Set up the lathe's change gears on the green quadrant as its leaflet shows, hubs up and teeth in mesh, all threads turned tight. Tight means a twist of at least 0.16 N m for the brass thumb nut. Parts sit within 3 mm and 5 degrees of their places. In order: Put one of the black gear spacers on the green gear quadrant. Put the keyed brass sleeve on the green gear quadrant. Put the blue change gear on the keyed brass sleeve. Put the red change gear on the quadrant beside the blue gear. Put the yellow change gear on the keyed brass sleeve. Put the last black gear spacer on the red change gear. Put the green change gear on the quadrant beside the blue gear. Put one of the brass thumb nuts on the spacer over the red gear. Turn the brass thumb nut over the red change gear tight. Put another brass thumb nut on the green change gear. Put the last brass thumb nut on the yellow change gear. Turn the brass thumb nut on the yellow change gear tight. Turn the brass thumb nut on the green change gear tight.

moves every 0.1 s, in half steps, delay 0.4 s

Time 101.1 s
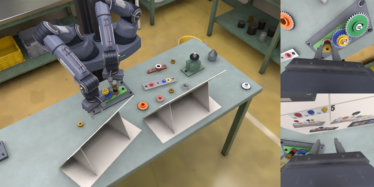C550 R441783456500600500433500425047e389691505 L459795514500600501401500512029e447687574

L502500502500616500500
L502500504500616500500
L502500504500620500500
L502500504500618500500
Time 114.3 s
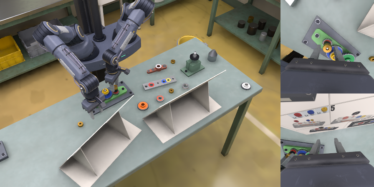C550 R441783456500600500433500425047e389691505 L459796514500600500481500402045e500691563

L500498502500382500500
L500498502500382500500
L500498504500384500500
L502498504500382500500
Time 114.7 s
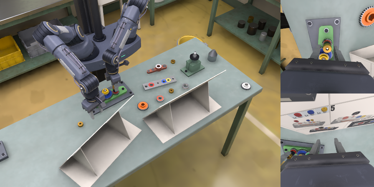C550 R441783456500600500433500425047e389691505 L459795514500600500562500421045e492686565

L502498502500384500500
L500498502500382500500
L500500502500384500500
L500500502500384500500
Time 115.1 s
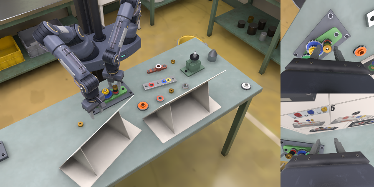C550 R441783456500600500433500425047e389691505 L459795514500600500600500495045e482683567

L502500502500382500500
L500498504500384500500
L500498504500384500500
L500498502500386500500e461504506
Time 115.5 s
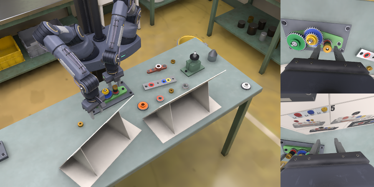C550 R441783456500600500433500425047e389691505 L459795514500600500569500572045e472682569

L502498502500382500500
L502498502500384500500
L500500504500384500500
L500500502500388498500
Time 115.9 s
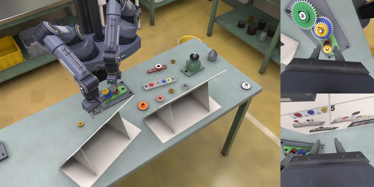C550 R441783456500600500433500425047e389691505 L459795514500600501491499600045e463683571

L502498502500398498500
L500498502498416500460
L500498502498448500460
L502500504500480500460
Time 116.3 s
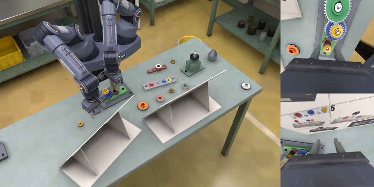C550 R441783456500600500433500425047e389691505 L459795514499600501419499559045e453685572

hold
L502498502500502500464
hold
hold
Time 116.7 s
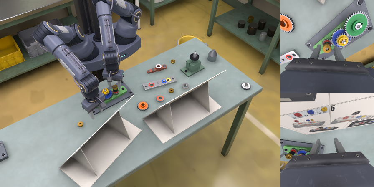C550 R441783456500600500433500425047e389691505 L459795514500600500401500512044e448686573

hold
L500498502500528500500
L500498502500560500500
L500498502500588500500
L500498502500608500500
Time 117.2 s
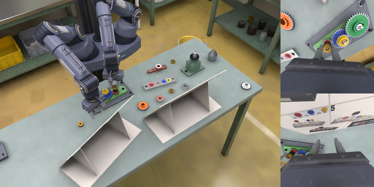C550 R441783456500600500433500425047e389691505 L459796514500600500401500513029e448686573

L500498502500616500500
L500498502500616502500
L500498502500618502500
L500498502500616502500
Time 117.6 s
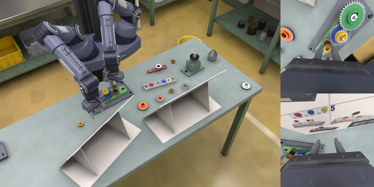C550 R441783456500600500433500425047e389691505 L459796514500600501418500557029e455684572

L500498502500618502500
L500498502500616502500
L500498502500620500500
L500498502500620500500
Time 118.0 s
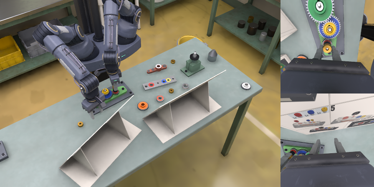C550 R441783456500600500433500425047e389691505 L459796514500600500490500599029e465682570

L500498502500618502500
L500498502500616502500
L500498502500618500500
L500498502500620500500
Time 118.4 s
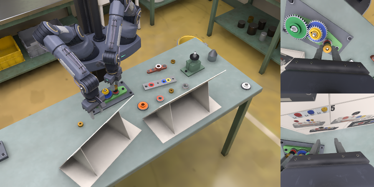C550 R441783456500600500433500425047e389691505 L459796514501600500569500573029e475682568

L500498502500618500500
L500498502500618500500
L500498502500616500500
L500498502500620500500
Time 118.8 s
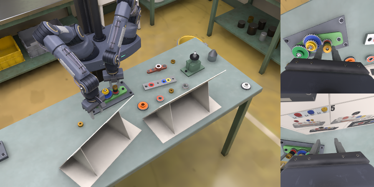C550 R441783456500600500433500425047e389691505 L459796514500600500600500496029e485684566

L500498504500618500500
L500498504500616500500
L500498504500618500500
L500498504500618500500
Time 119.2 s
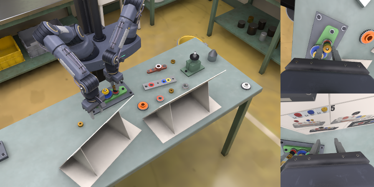C550 R441783456500600500433500425047e389691505 L459796514500600500562500422029e494688564

L500498502500618500500
L500498502500620500500
L500498502500618500500
L500498504502618500500
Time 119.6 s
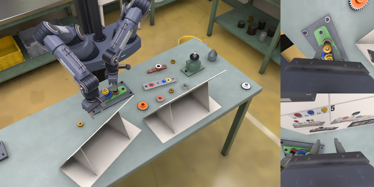C550 R441783456500600500433500425047e389691505 L459796514500600500483500402029e501692563

L500498504500618500500e533534491
L500498502500616502500
L500500502500604500500
L500500502500588500500
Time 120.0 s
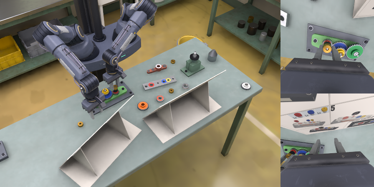C550 R441783456500600500433500425047e389691505 L459796514500600500414500449029e508698561

L500500504500554500500
hold
hold
hold
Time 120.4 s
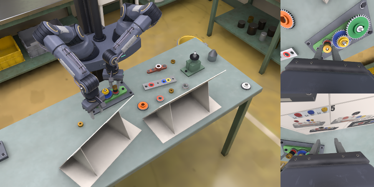C550 R441783456500600500433500425047e389691505 L459796514500600500403500524030e513703560

L502500504500502502516
hold
hold
hold
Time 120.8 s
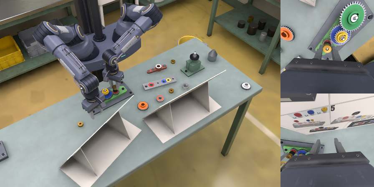C550 R441783456500600500433500425047e389691505 L459796514500600500408500539029e513704560

hold
L500498502500500500500
L500488502500498500500
L502472504500494500500
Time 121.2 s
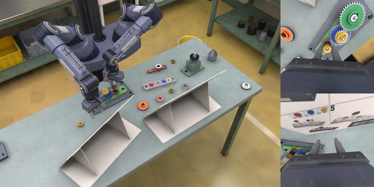C550 R441783456500600500433500425047e389691505 L459796514500600500408500539045e513704560

R507500513 L518462516500476500500
R515502526 L541460536500450500500
R529504547 L569472557500424500500
R543506567 L587490573500406500500
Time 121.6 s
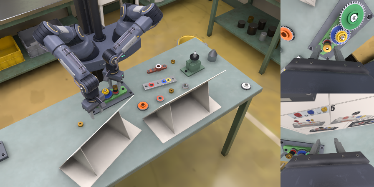C550 R441783456500600500433500425047e389691505 L459793514500600500407500538045e513702561

R560510585e525490509 L598506580500396500500
R571514596e536492506 L600510583500394500500
R582514599e550496505 L600512583500394500503
R589514592e562500502 L596512582502398500500
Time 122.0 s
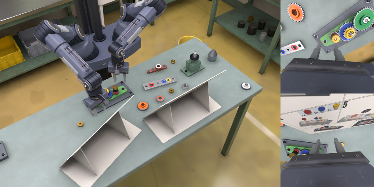C550 R447784464500600500433500425047e392689507 L472788524500600500401500489045e521692573

R596516586500500500500e574510500 L596514580502398500500
R603516577e583518498 L596514580502396498500
R608516565e591526499 L596514580500396498500
R613516558e596532504 L596512580500398500500
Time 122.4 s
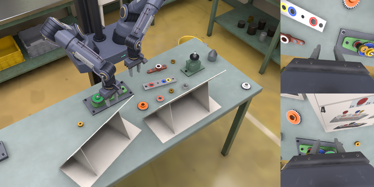C550 R464788483500600500433500425047e401688508 L493791541499600500436499423045e527682591

R617516554e600538508 L598514582500396500500
R617516552e599544516 L596514580502398500500
R618514550e600548522 L596514580502396498500
R616516550e597552530 L594514580500398498500
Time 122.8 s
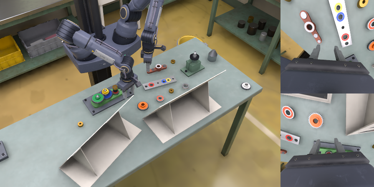C550 R487791497500600500433500425047e420692508 L514794557500600499507499400048e528676607

R615516552e598556540 L589516575500402498500
R613518552e596564548 L578518566500414500500
R610518547e593570554 L563522555502428500500
R598522542e583574557 L544524537502448498500
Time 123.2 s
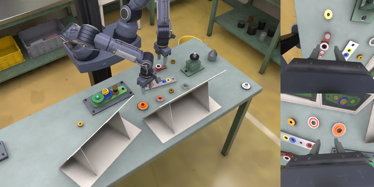C550 R512795508499600500433500425047e442702513 L535797574500600500574500433048e528673618

R577524534 L522520520500468498500
R548526521 L505508507500486498500
R525518511
hold
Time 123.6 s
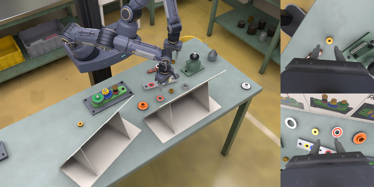C550 R535799518499600500433500425047e461716523 L549802585500600500598500480048e531675620

R500500500 L498498500
hold
hold
hold
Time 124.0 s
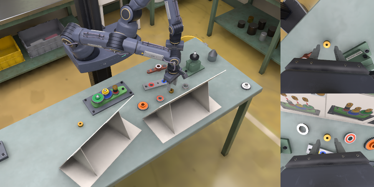C550 R543803521500600500433500425047e467724529 L550803586500600500599500486048e532676619

hold
R494498499 L494498499
hold
L496498500
R496498500
hold
R498500500 L498500500
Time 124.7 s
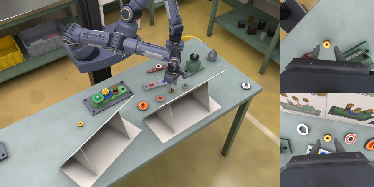C550 R542803520500600500433500425047e467724529 L549803586500600500599500486048e532676619

R498510502 L498510500
R498524502 L498524502
R496534502 L496534502
R496536502 L496534502
R496528502 L498526500
R498516500 L498516502
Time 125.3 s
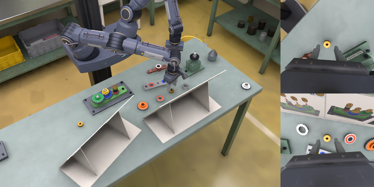C550 R542805520500600500433500425047e467725529 L549805586500600500599500486048e533677617

L498508502
hold
hold
R496498500500500500460 L498498500500500500460
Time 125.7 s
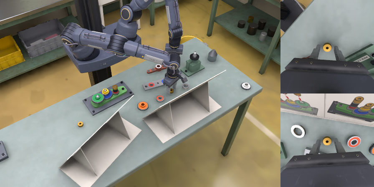C550 R542812520500600500433500425047e468728529 L549812586500600500599500486048e536681613

R496500502500500500460 L498498500500500500460
R498500502500500500460 L496498502500500500460
R498498502500500500460
R498496500500500500470 L498498500500500500460
L498498500
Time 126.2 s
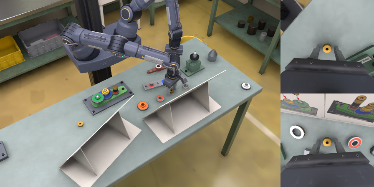C550 R542812520500600500433500425047e468729529 L549812586500600500599500486048e537681613

hold
hold
R496498502
hold
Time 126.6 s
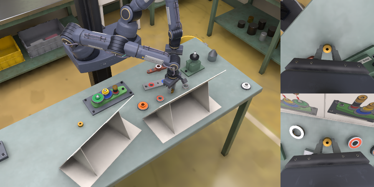C550 R542812520500600500433500425029e468729529 L549812586500600500599500486029e537681613

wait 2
R496478500500496500500
R490458497500490500500 L498494500
R469438489500480498500 L496480500498494500500
R442434478500468498500 L492460497498484500500
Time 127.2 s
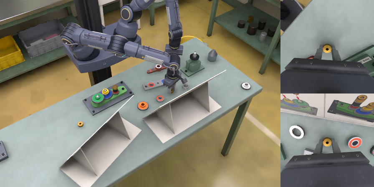C550 R542812521500600500433500425029e468729529 L549812586500600500599500486029e537681613

R409442465500458500500e422424436 L473440485500466500500
R384460456500452502500e405430430 L453430467502448500500
R370474451500450502500e394440431 L427438446502432500500
R370482451500450500500 L408452432500422500500
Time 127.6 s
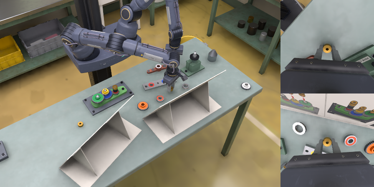C550 R539804519500600500441500419029e462718524 L549810586500600500599500489029e534679615

R372486451502450500500 L399466427500420500500
R372486451502450502500 L395472425500418500500
R368488450500450502500 L391476423500416500500
R368488450500450500500 L391476423500416500500
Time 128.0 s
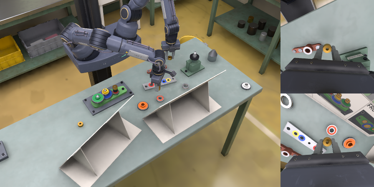C550 R515796510500600499472499404029e440704510 L538797577500600500596500529029e522670613

R372486451500450500500e383480480 L391476423498416502500
R370486451500450502500 L392478421498416502500
R372488453500450502500 L393478423498418500500
R372488451500450500500 L393478423500416500500
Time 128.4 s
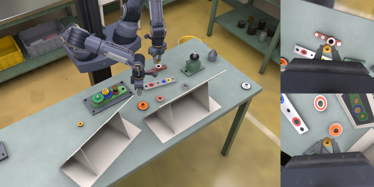C550 R488794500500600500508500400029e416696504 L516792562500600501564499577029e509667602

R374486451500450500500 L395476423498418500500
R374486451500450500500 L395478423498418502500e420514460
R372486451500450502500 L393476423498416502500
R374488453500450502500e412496531 L395478425500418502500
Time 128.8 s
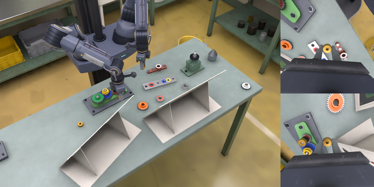C550 R461791489500600500543500410029e392692504 L494787545500600501508499600029e491667592

R374490453500450500500 L395480423500418500500
R376494453500450500500 L399484425498418500500
R390506459500454500500 L408498432498424500500
R409518467500460502500 L421514444498432500500
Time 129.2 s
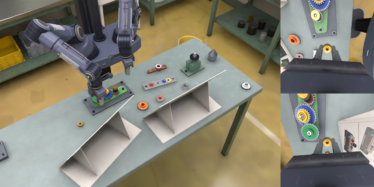C550 R435789479500600500572500431029e373689511 L471783529500600500451500587029e473670585

R438530478500470502500 L444534460500446500500e427554470
R467532489498478500500 L468542479498460502500e438548480
R488520497498488500500 L489538493498478502500e459532488
L498528500e477522492
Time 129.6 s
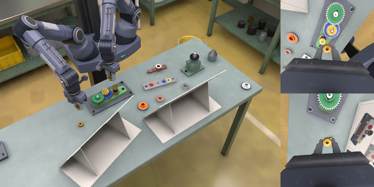C550 R410789469501600501591499459029e360691516 L450781514500600500412500547029e455680578

L502514502e484514496
Le488510499
L502500504
hold
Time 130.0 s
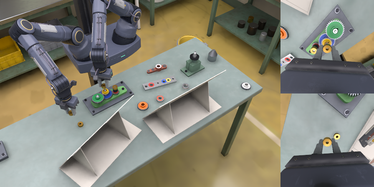C550 R403795467500600500596500472029e358694515 L444789509500600500403500523029e445687575

hold
hold
hold
hold
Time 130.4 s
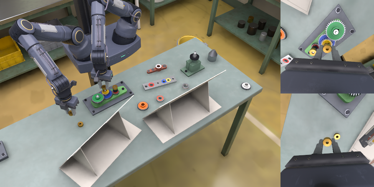C550 R403795467500600500596500472029e358694515 L444791509499600500403500524029e443688575

R504498504 L504498504
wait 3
L502500504
L504504504e488508499
L504508504e482514498
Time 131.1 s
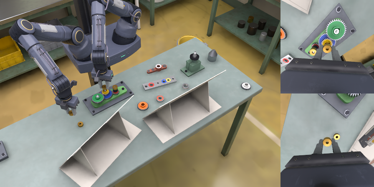C550 R404795467500600500596500472029e358694515 L445791510499600500403500524029e444688575

L502508502e484514498
L500508502500500498500e490510497
L500508502
L502506504
L504506504
